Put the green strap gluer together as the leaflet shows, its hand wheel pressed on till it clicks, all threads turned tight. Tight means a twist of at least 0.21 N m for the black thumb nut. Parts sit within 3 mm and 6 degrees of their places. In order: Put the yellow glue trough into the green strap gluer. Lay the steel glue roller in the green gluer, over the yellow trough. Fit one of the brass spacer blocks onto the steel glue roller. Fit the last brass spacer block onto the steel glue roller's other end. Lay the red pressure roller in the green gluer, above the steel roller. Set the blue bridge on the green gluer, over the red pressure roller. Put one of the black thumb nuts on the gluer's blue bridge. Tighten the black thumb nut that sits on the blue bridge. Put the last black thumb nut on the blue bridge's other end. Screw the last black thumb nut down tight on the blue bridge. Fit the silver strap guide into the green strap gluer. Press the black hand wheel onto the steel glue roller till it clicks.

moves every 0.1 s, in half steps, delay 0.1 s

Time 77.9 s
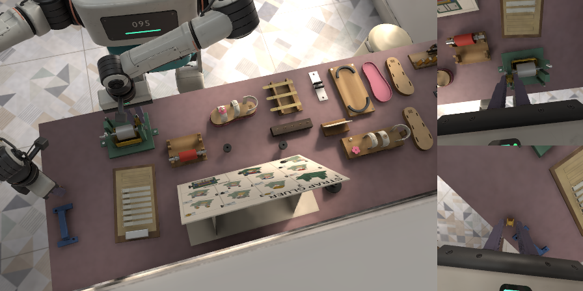C570 R386745301500600500582500442033e339671360 L446726351500600500404500474017e514638376

R500522500 L500542500
R500512500 L500536500
L500522500
L500510500
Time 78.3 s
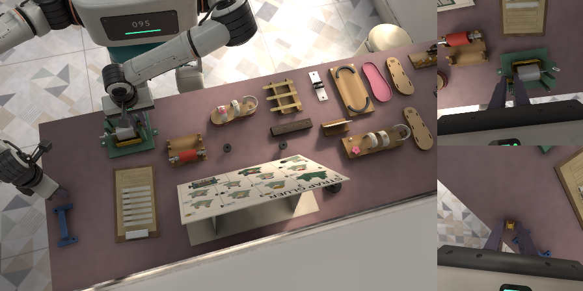C570 R386748301500600500582500443033e339672359 L446733351500600500404500474017e513641374

hold
hold
R500500500500500500480 L500502500500500500529
hold
hold
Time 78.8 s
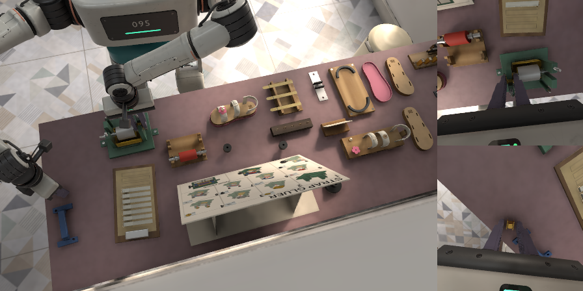C570 R386748301500600500582500443033e339672360 L446734351500600500404500474017e513641374

hold
L481502494499500504500
hold
R498494499500500500493 L481496494
